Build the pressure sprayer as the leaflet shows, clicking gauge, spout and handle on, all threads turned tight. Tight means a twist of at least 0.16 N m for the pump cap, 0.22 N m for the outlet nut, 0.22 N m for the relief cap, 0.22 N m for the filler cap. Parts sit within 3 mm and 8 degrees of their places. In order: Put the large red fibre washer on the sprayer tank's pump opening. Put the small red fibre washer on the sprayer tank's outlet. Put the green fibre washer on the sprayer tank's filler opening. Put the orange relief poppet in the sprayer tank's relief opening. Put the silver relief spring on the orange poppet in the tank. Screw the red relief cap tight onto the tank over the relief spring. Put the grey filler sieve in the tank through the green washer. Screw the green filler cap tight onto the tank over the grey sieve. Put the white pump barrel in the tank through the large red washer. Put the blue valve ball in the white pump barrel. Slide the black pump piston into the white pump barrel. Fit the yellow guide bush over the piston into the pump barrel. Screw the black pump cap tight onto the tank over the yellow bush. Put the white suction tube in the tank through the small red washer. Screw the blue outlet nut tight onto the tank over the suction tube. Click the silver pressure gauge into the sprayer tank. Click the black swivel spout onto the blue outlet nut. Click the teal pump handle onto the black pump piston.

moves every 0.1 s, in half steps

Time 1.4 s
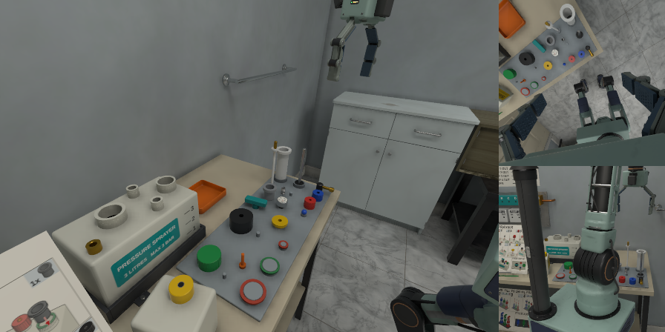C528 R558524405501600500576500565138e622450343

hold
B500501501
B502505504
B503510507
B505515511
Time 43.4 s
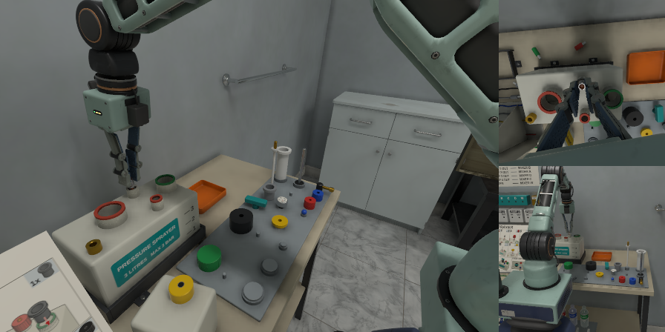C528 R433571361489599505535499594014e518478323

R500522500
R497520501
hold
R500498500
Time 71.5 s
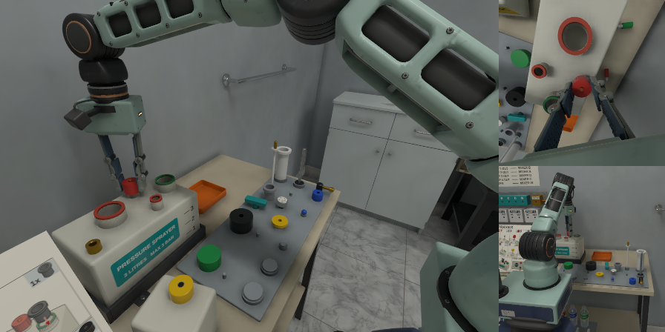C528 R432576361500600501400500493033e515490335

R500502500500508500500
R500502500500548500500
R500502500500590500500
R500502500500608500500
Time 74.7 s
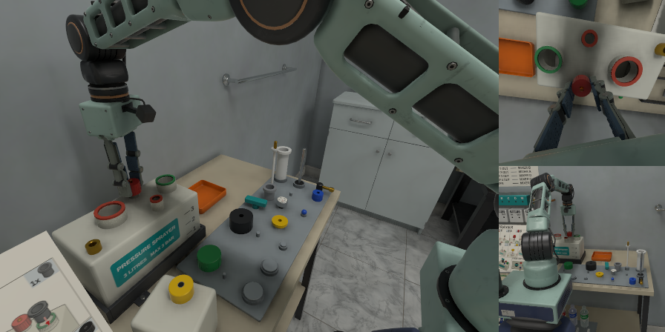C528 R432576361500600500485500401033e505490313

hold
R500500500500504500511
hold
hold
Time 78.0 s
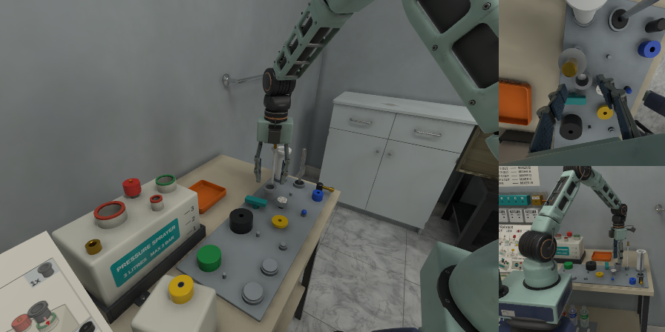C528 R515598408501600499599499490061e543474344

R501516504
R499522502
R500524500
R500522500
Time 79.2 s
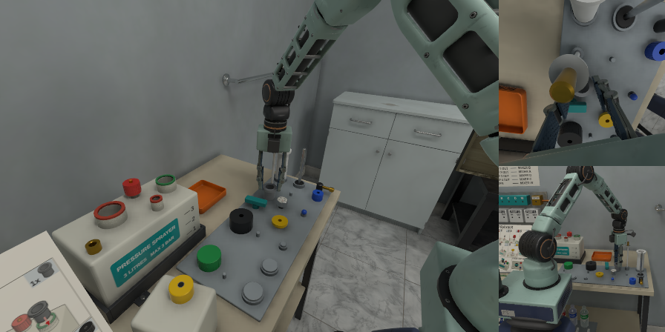C528 R516605409501600499599499490044e542477347

hold
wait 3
R498486499
R493468496500496500500
R476444484501484498500
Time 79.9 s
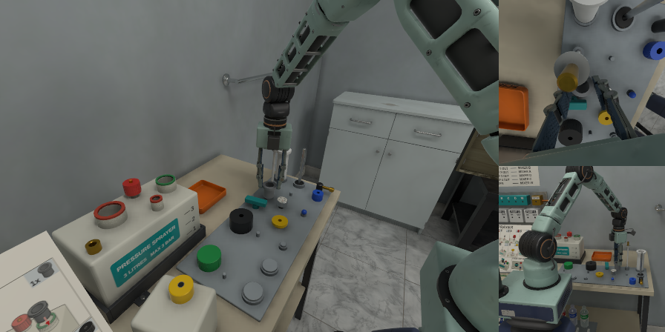C528 R515601409500600499600499491044e542476346

R452428472501470498500
R434428462500458500500
R422434454498450499500
R417440450498446499500
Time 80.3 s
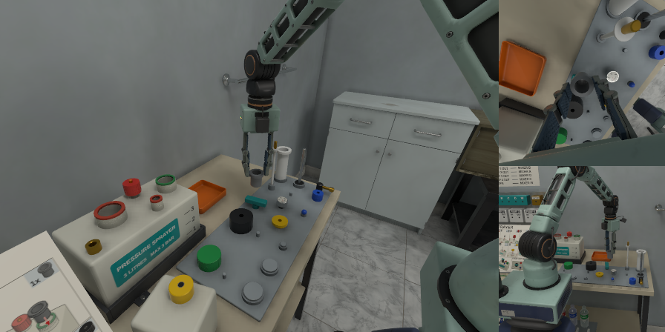C528 R502586401501600500598499521044e542469338

R412444447500444500500
R412448447500444500500
R411448449500444500500
R411452449500444500500
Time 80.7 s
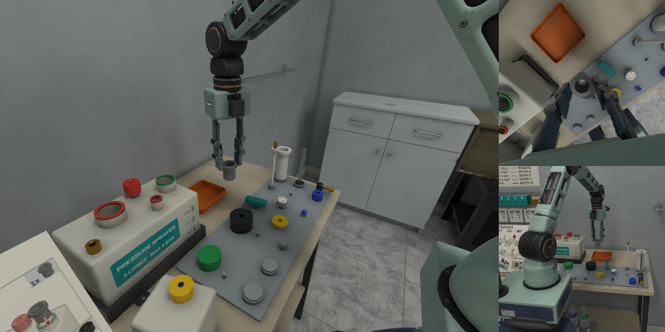C528 R482574389502600501580498560044e539468332

R410452446498442499500
R408454445498442499500
R408458445499442502500
R413466449499444502500
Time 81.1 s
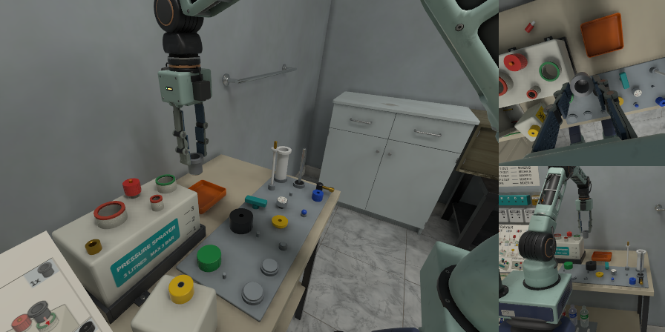C528 R462564377502600501546499589044e532470330

R418474453500450500500
R441494467500464500500
R468508481500480500500
R488508492499490502500
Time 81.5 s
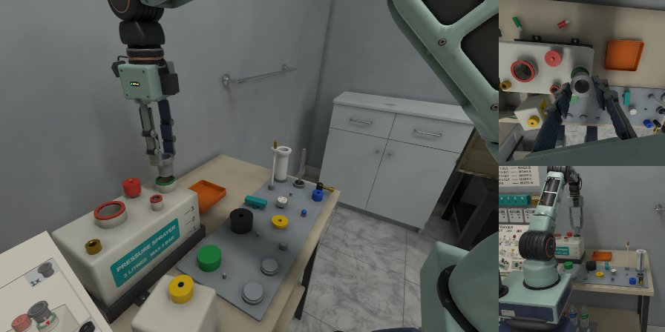C528 R449561370502600501519499598044e525475329

hold
hold
hold
hold
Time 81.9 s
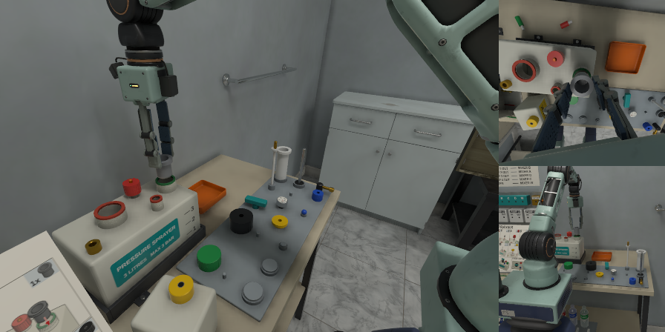C528 R449562369501600501518499598044e525475329

hold
R500502500
R500506500
R500514500
R500520500
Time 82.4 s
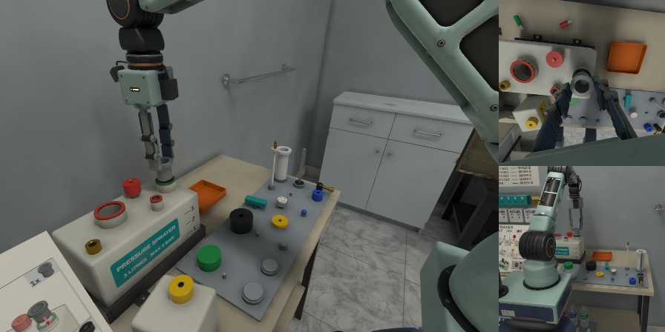C528 R449564369501600501518499598044e525476329

R500524500
R500526500
R500526500
R500524500
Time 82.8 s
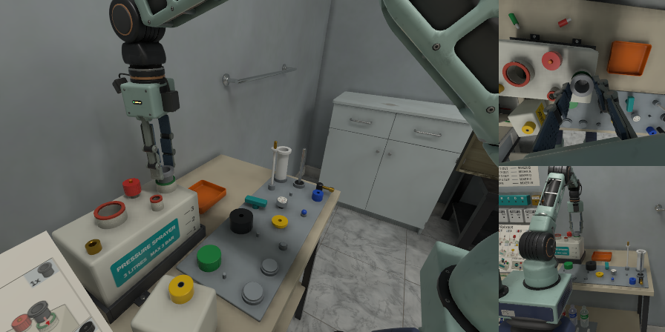C528 R449570369501600501518499598044e524477330

R499522502
R500522500
R500514500
hold
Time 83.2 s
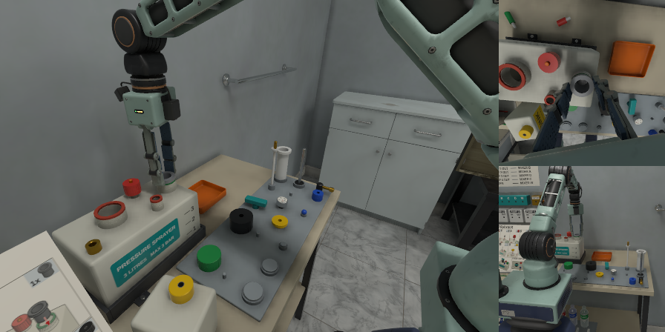C528 R449573369501600501518499598044e523478331

hold
R500500500500500500511
hold
hold
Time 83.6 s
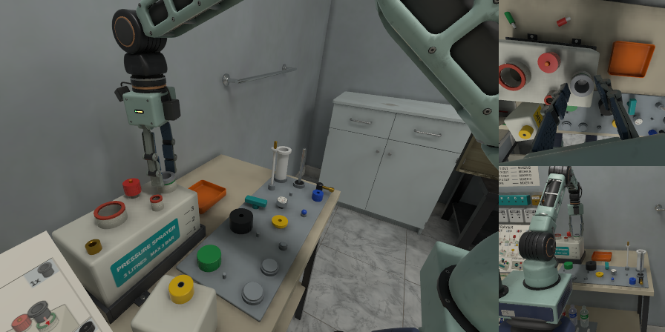C528 R449573369501600501518499598052e523478331

hold
hold
hold
R500482500
R503464497500498500500
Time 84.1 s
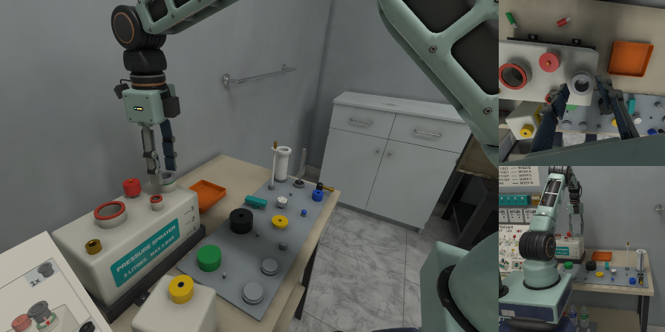C528 R448571369501600501518499598055e524477330

R515452486500480500500
R529450476500458500515
R538458466500442500500
R544472460500432500500
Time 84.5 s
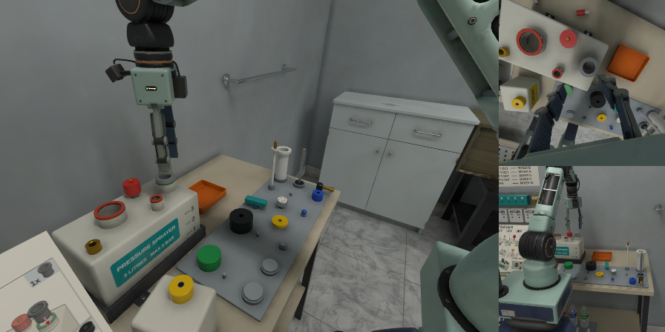C528 R455561363500600501482499598070e531469327

R547480458501430498500
R547480458499430497500
R546480456499428497500
R548482456498428499500
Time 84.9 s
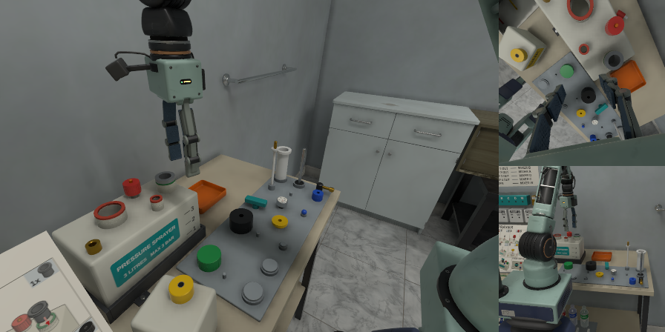C528 R466556354500600501434499575070e543461322

R547496458498430499500
R546518460499432497500
R533562469499446497500e515496505
R523602480499462497500e494512525
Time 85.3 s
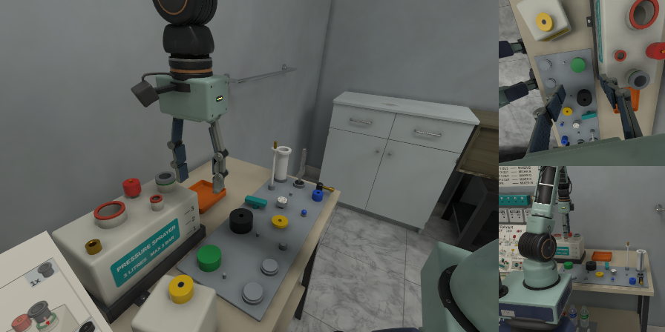C528 R475565346500600501407500537070e550457319

R514622490498478499500
R507624492500488500500
R504616495502492501500
R503608499
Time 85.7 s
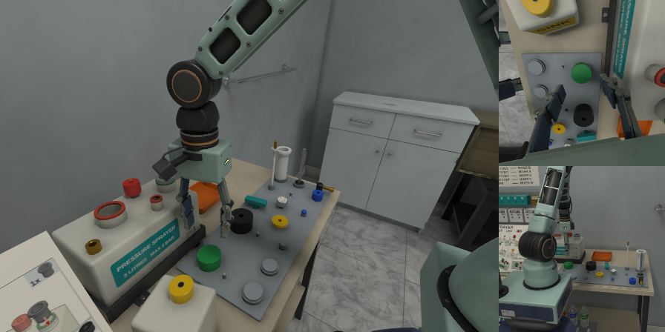C528 R476592344501600501404500528070e542463327

R502580501
R500548500
R500522500
hold
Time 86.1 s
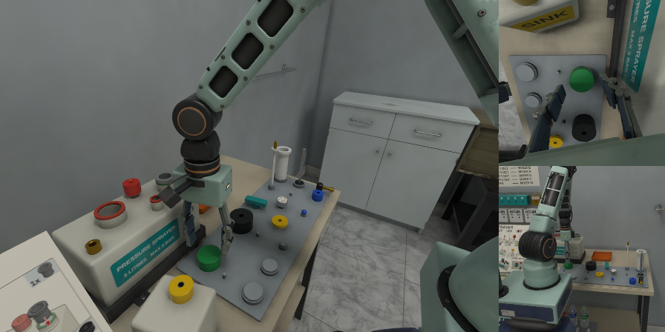C528 R476602344500600501404500528070e537468331

R502500501500500500500
hold
R500502500
R500508500
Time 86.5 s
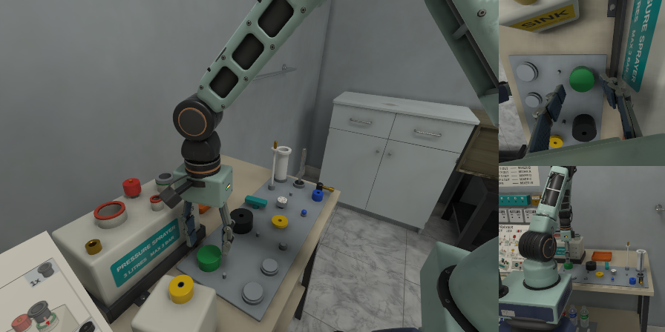C528 R477602344500600501404500528070e537468331

R500514500
R500518500
R500522500
R499528502
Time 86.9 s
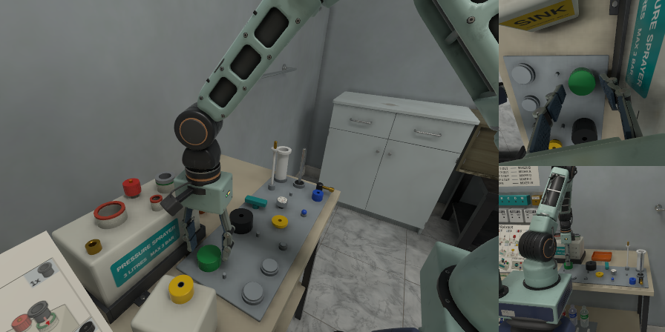C528 R477607344500600501404500528070e535470332

R500532500
R498528499
R500518500
hold
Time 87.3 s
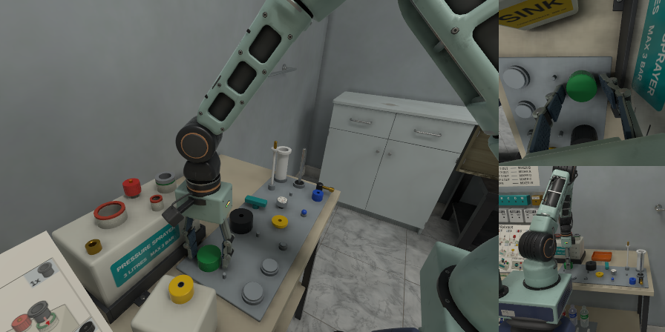C528 R477612344501600501404500528070e532473334

R500502500
hold
R500500500500500500472
hold
hold
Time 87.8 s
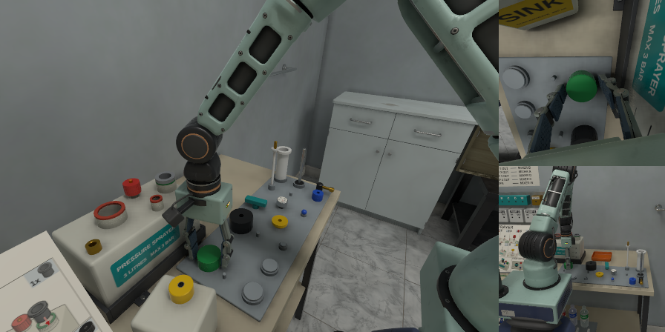C528 R477612344500600501404500528061e531473334

hold
hold
hold
hold
hold
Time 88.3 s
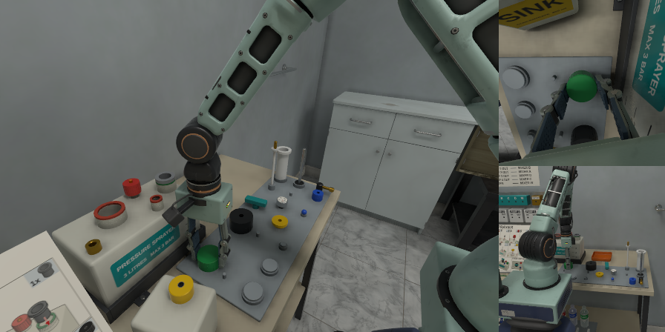C528 R477612344500600501404500528052e531473334

R500484500
R500462500
R499430502500498500500
R494402504500494500500
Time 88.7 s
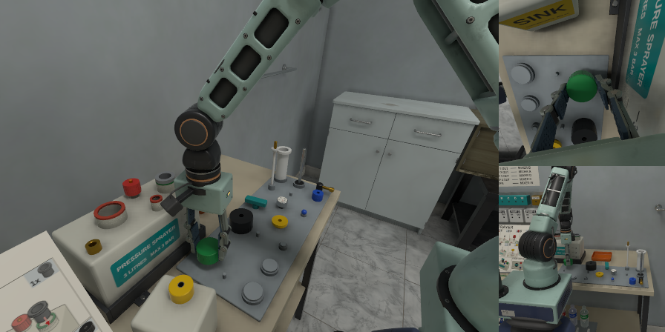C528 R476603344500600501404500527052e536469332

R488388511498490499500
R480386517498484499500
R467392529498474499500
R453400542499462497500
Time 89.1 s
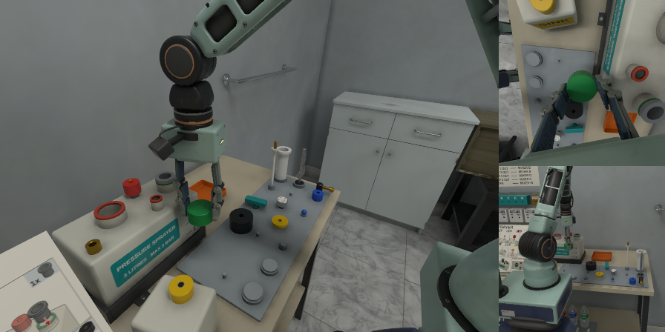C528 R472579348499600501401499514052e545462328

R437422558499450497500
R426446569500440500500
R417466574499436502500
R422484572499438502500
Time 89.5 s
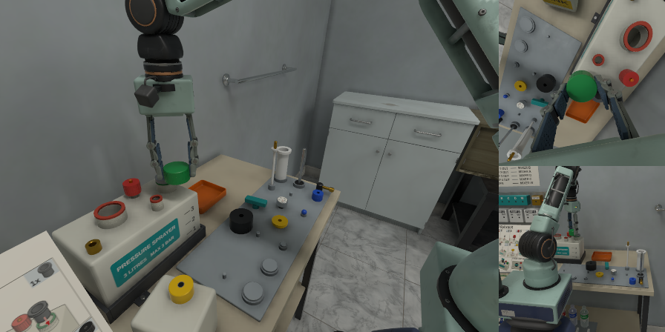C528 R456565362500600499404500472052e538472337

R446508550502456501500
R471522526502476501500
R486516510
R496506505501498503500
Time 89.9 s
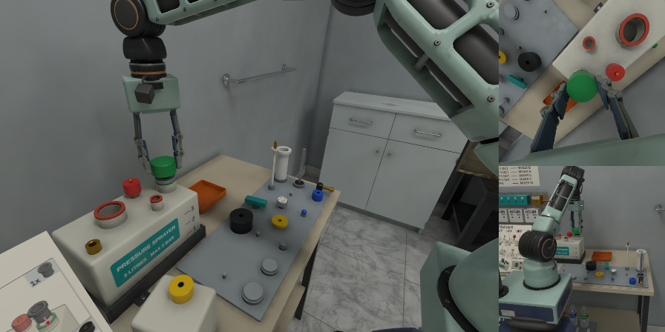C528 R448567370500600500412500452052e530481342

hold
hold
R501504498
R501508498
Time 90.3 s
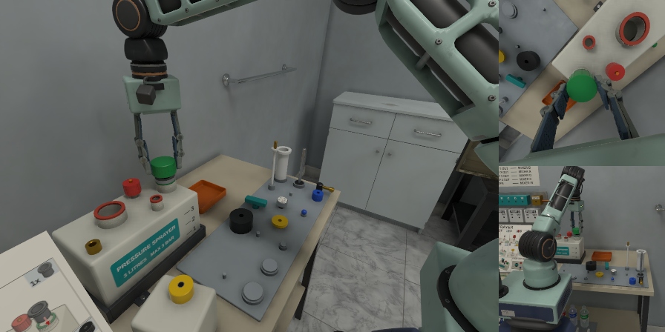C528 R449568370499600500412499452052e531480342

R501512498
R500516500
R502518501
R500520500
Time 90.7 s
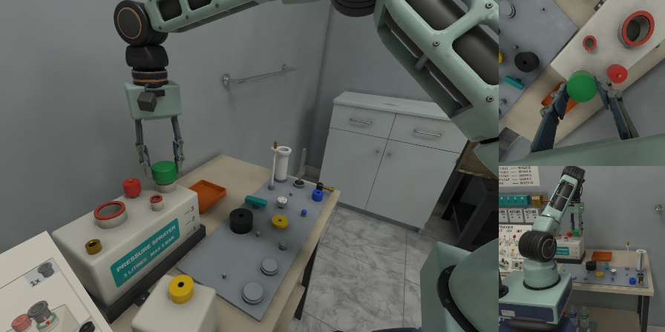C528 R449571369500600500412500452052e531481343

R500518500
R500514500
R500508500
hold
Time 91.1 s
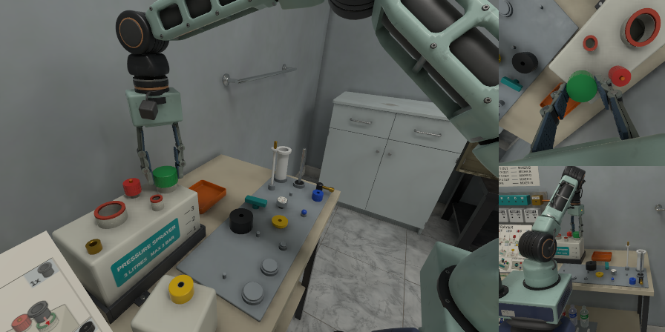C528 R449574369500600500412500452052e530481343

hold
R500504500500548500500
R500504500500598500500
R500504500500614500500
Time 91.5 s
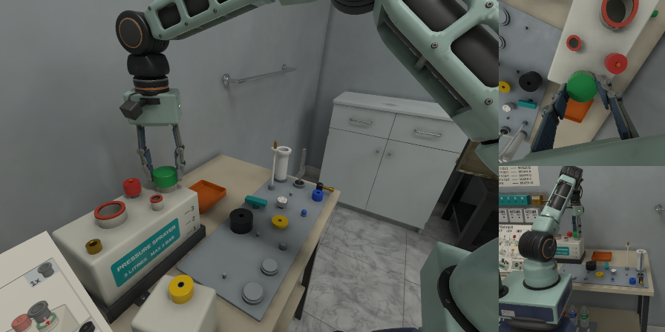C528 R449574369500600500400500497052e529480341

R500504500500614500500
R500504500500614500500
R500504500500616500500
R500504500500614500500
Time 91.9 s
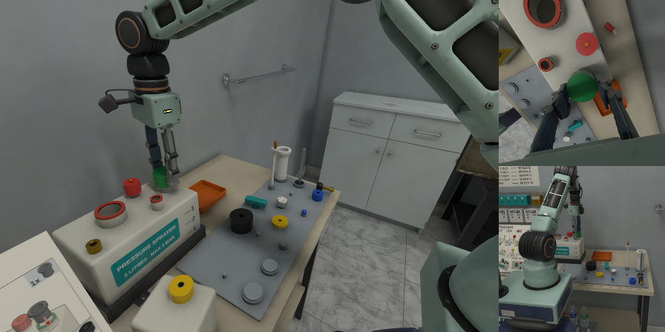C528 R449574369500600500433500575052e527478336

R498502499500614500500
R498502499500614500500
R498502499500616500500
R498502499500614500500
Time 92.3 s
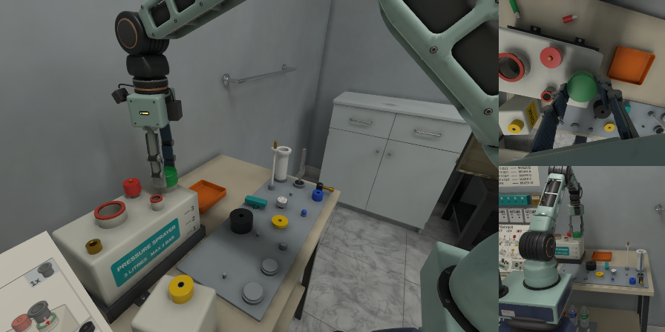C528 R449574369501600500515499599052e524477330

R498502499500612500500
R498502499500614500500
R498502499500614500500
R498502499500614500500
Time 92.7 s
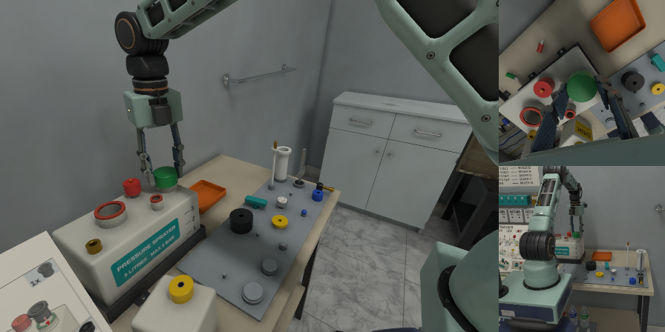C528 R449574369501600500585499553052e521477325

R498502499498614499500
R496502499498614499500
R496502499500614500500
R499502497500612500500
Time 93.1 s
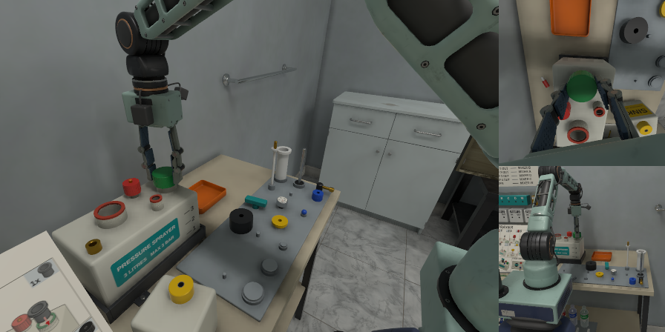C528 R449574369501600499598499478052e517478321

R499502497500612500500
R499502497500614500500
R498502499500614500500
R498502499500612500500
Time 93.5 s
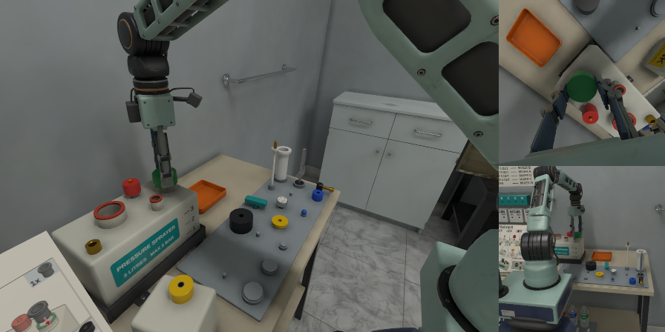C528 R449574369500600499536499407052e514479316

R498502499500606500500
R498502499498564499500
R498502499500522500500
R498502499500504500500
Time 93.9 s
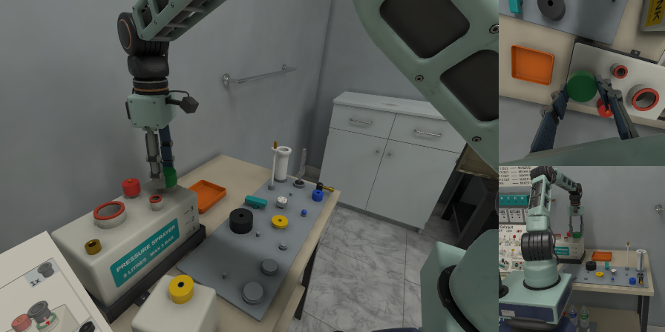C528 R449574369500600500497500400052e513480313

hold
R500502500500498500510
hold
hold
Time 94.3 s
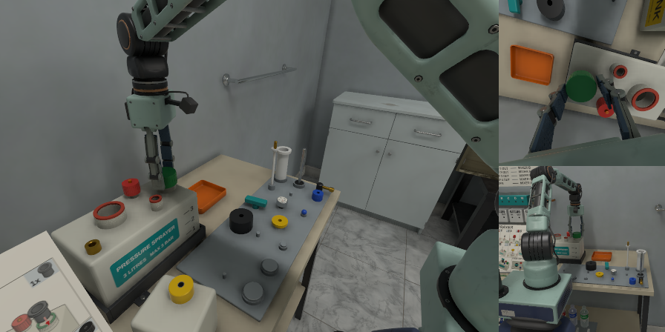C528 R448575369500600500498500400063e513480313

hold
R500500500500492500500
R500500500500454500500
R500500500500410500500
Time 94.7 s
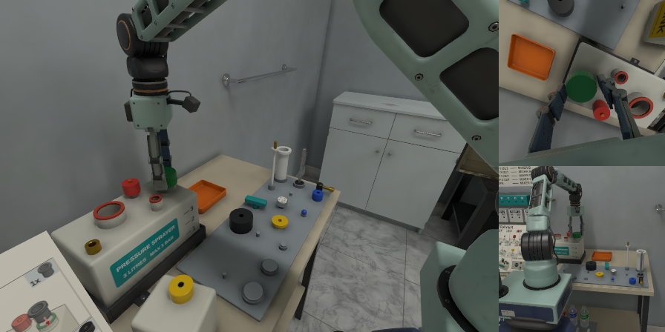C528 R449575369500600500522500402063e513479314

R501498503500392500500
R502500501500388500500
R500500500500388500500
R500500500500390500500
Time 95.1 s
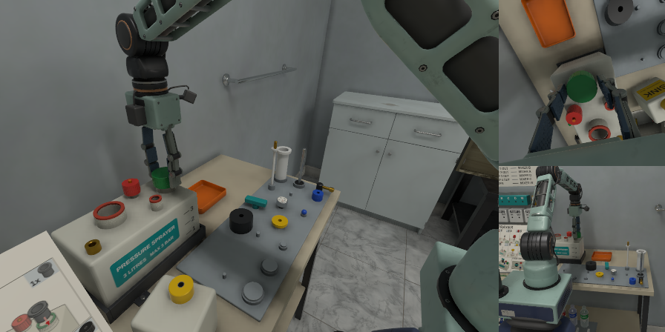C528 R449575369501600500588499453063e516478319

R500500500500388500500
R500500500500388500500
R500500500500388500500
R502500501500390500500
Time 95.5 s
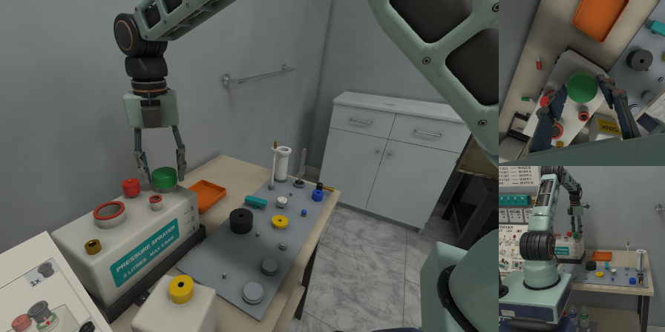C528 R449575369501600500597499526063e519478323

R502500501500390500500e519498527
R500500500500390500500
R499500502500390500500
R500500500500388500500
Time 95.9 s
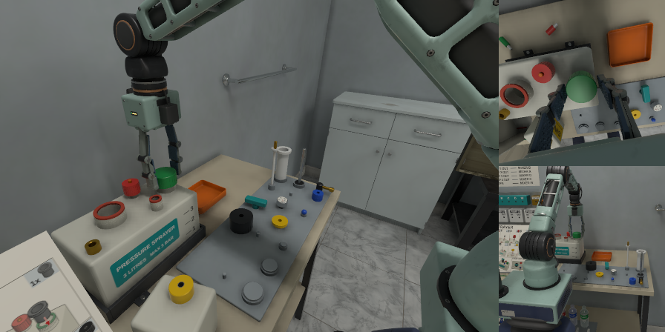C528 R449575369501600501534499594063e522478329

R500500500500388500500
R500500500500390500500
R502502501500390500500
R502500501500388500500
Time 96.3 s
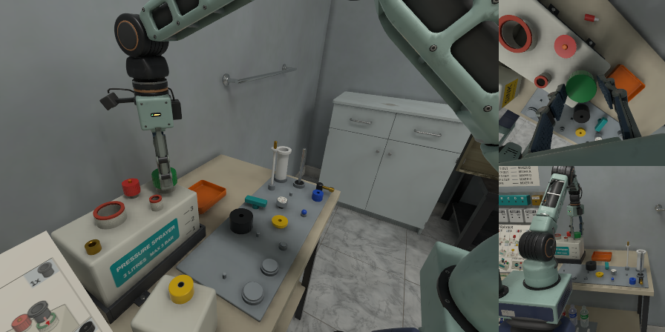C528 R449575369500600501452499587063e525478333

R501500498500388500500
R501500498500388500500
R500502500500388500500
R499500502500396500500
